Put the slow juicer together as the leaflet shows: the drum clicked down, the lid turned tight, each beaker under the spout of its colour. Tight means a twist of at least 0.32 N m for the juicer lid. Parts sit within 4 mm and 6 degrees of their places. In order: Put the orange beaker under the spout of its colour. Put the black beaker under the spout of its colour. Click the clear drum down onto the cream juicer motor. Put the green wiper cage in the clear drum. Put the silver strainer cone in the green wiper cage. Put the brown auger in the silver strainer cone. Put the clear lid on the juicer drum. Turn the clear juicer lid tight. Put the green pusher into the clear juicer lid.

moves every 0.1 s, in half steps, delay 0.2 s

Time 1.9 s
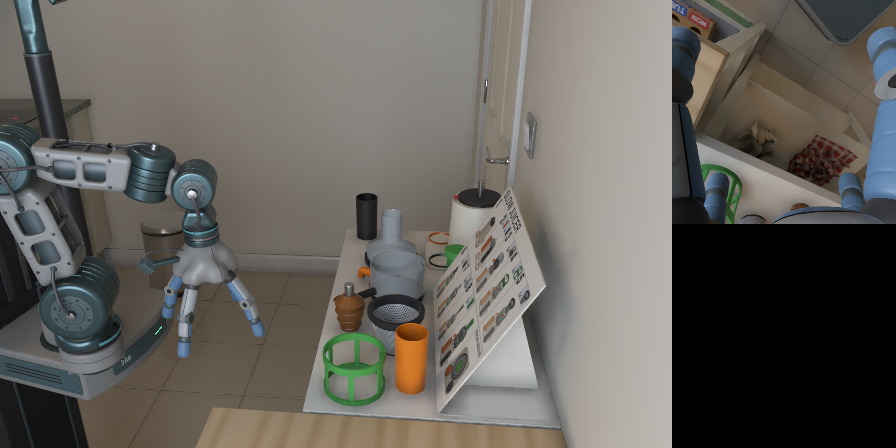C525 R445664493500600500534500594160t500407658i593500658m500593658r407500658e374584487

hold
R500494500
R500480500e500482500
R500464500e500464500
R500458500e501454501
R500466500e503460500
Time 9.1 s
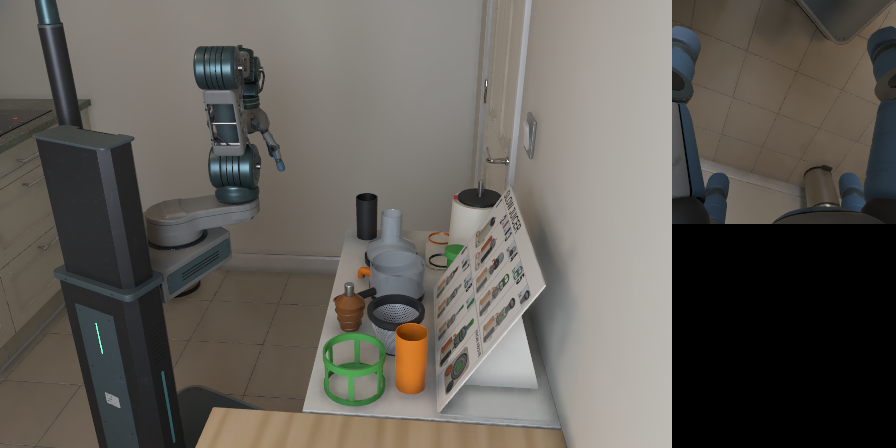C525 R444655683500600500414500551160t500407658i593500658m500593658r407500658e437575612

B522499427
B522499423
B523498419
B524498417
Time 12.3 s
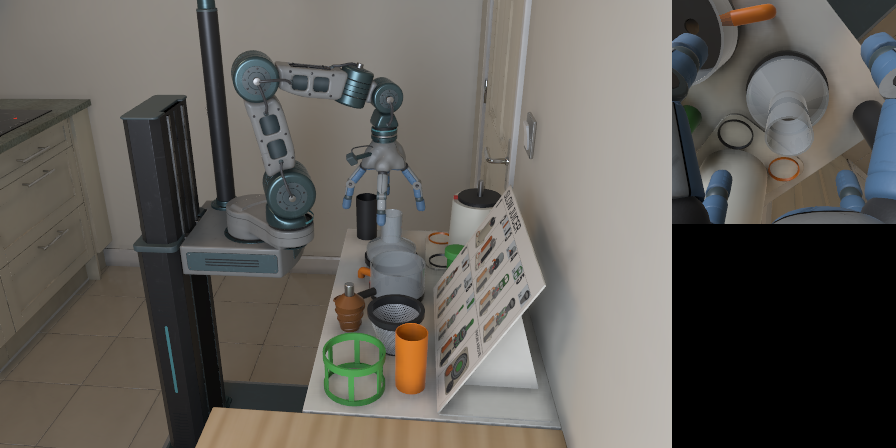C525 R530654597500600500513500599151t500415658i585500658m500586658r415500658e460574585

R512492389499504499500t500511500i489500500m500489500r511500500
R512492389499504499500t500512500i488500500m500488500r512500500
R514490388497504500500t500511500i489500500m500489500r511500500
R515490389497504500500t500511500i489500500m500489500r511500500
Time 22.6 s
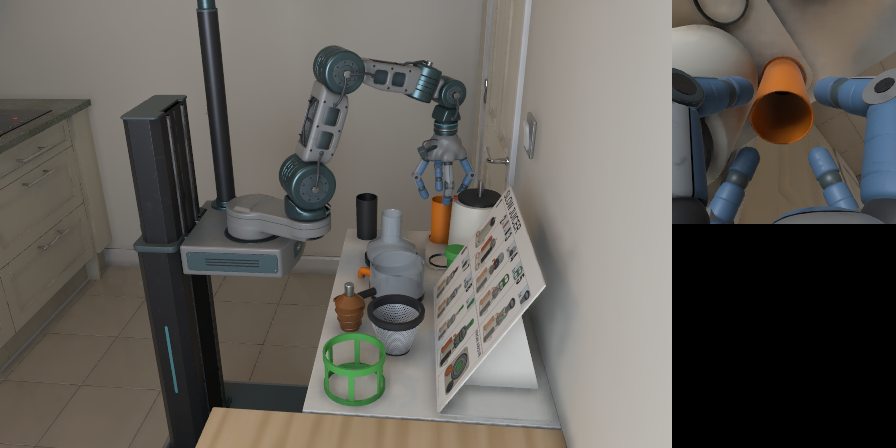C525 R569660631500600500496500600072t500454657i545500657m500545657r455500657e504576607

R404482527499506501500
R399488522501506501500
R396492513501506501500
R396494510500506503500
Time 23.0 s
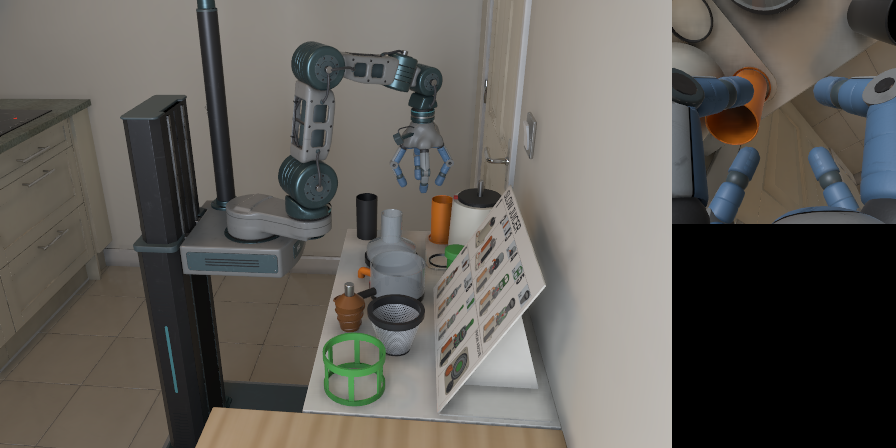C525 R554654637501600499499501600072t500454657i545500657m500545657r455500657e491573604

R400498512500506503500
R410500513500504503500t500497500i503500500m500503500r497500500
R431500508500504503500
R455500506
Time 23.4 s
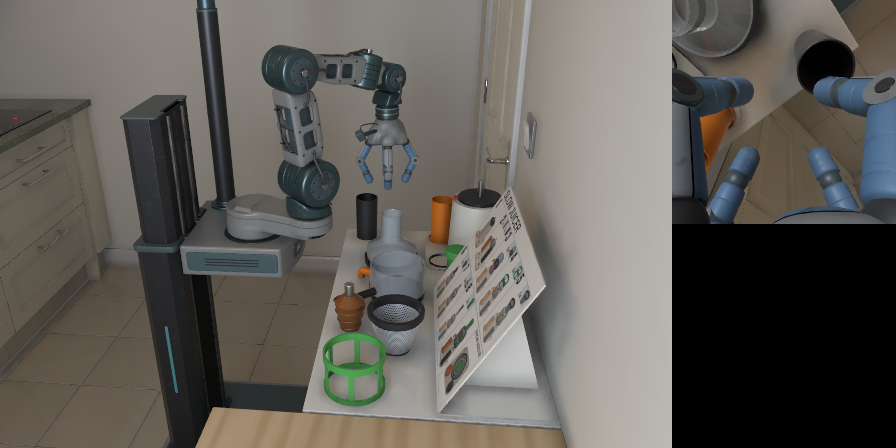C525 R532653640501600500504500600072t500454657i545500657m500545657r455500657e477573595

R479502505
hold
hold
hold
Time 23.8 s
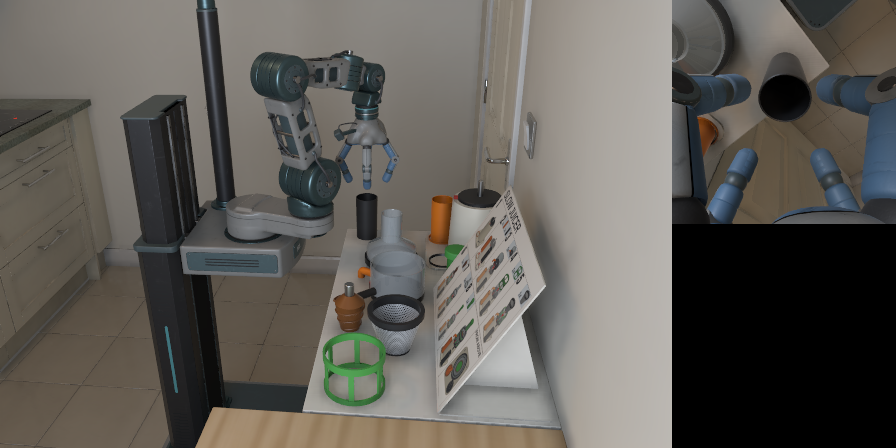C525 R522653641501600500506500600077t500452657i548500657m500548657r452500657e473575589

R499518499
R499538499
R499556499
R500562500
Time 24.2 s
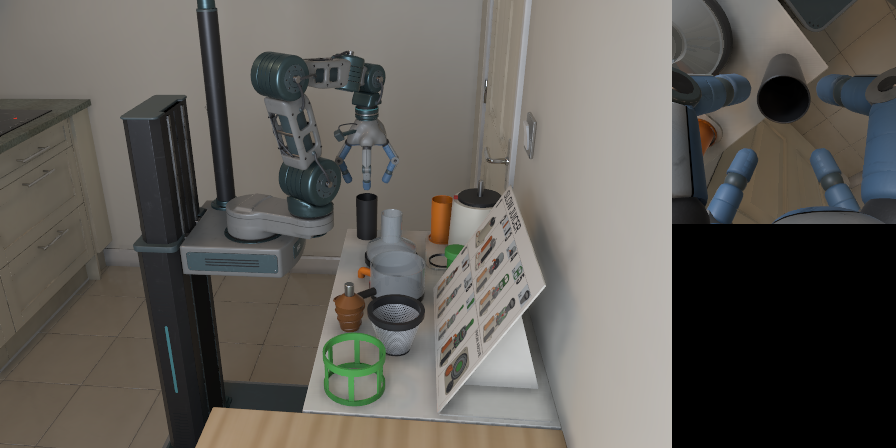C525 R521654641500600500506500600078t500451657i548500657m500548657r452500657e473575589

R500556500e520490511
R500544500t500505500i495500500m500495500r505500500e519490507
R500526497t500511500i489500500m500488500r511500500e511494503
Ri489500500r511500500
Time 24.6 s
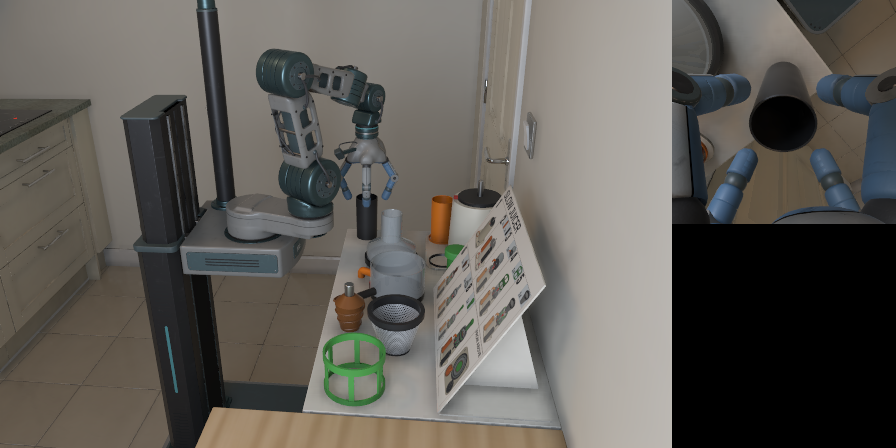C525 R521666641500600500506500600078t500451657i548500657m500548657r452500657e477574592

Rt500511500i489500500m500488500r511500500
R500500500t500510500i489500500m500489500r511500500
Rt500501500i497500499m500497499r502500499
Rt500504498i491500497m500491496r508500497
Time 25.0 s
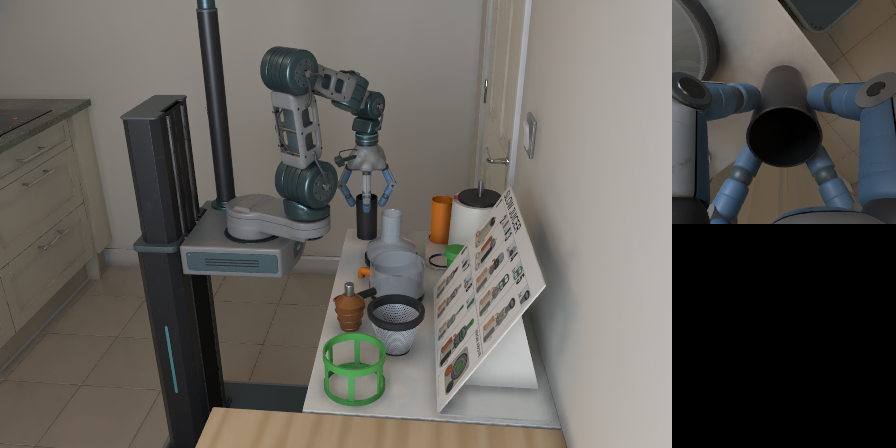C525 R521670641500600500506500600056t500462657i538500657m500537657r463500657e478573593

R500498500t500508496i485500494m500484493r515500494
R500484500t500510496i483500493m500482493r517500494
R500466500m500483494r516500494
R507446496500504500500i484500494
